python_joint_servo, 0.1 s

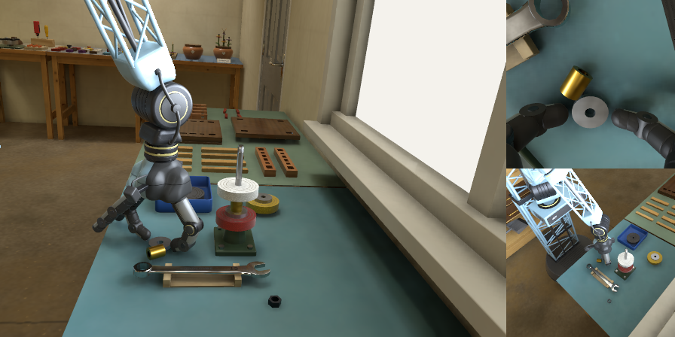R joints 26 34 29 129 -38 26 -117, 553 -10 9, -1 0 -100, -87 49 1, 50, tips 0 -38 161, 30 125 157, 0 35 160, -30 123 157. Torso joints 472. Camera 617 -749 441, 14 93 -34, 99 -12 8
arm.servo_j([0.454, 0.591, 0.505, 2.245, -0.657, 0.458, -2.044])
arm.gripper.move(0.050)
arm.move_thumb(0.000, -0.038, 0.161)
arm.move_index(0.030, 0.125, 0.157)
arm.move_middle(0.000, 0.035, 0.160)
arm.move_ring(-0.030, 0.123, 0.157)
torso.move(0.472)

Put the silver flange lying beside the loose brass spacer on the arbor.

arm.servo_j([0.455, 0.592, 0.505, 2.244, -0.657, 0.459, -2.045])
arm.gripper.move(0.046)
arm.move_thumb(0.000, -0.035, 0.158)
arm.move_middle(0.000, 0.032, 0.160)
arm.move_ring(-0.030, 0.124, 0.157)
